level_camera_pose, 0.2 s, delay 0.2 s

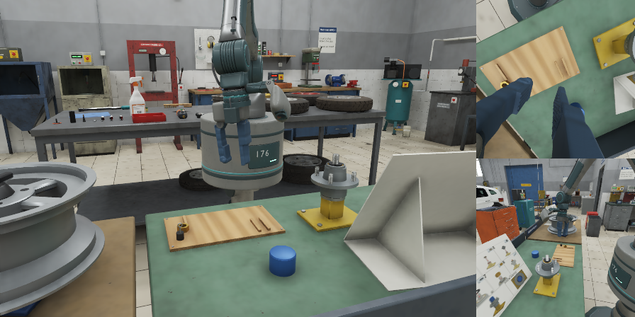R 11 221 780, 10 99 -4, 91 -11 -41, 38. Base. Camera 418, 0 27 96, 100 0 0
R503555445510599496591489459038 B500500500

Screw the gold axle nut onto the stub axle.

R478568440503600499593497463038
